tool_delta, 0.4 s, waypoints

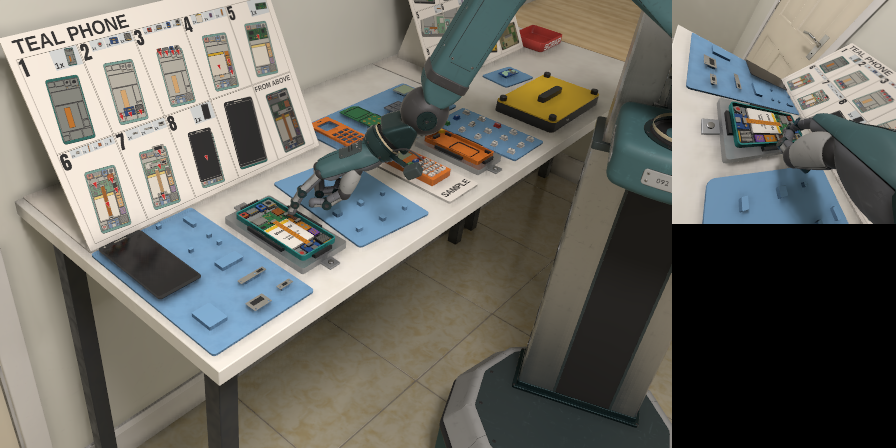R 33 678 990, -12 99 0, -99 -12 2, 0, tips 33 78 95, 29 109 121, 5 40 64. Base. Camera 1507, 4 58 81, 100 -7 0

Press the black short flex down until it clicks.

R495497513500500500500t500500500i500500500m500499500 B500500500
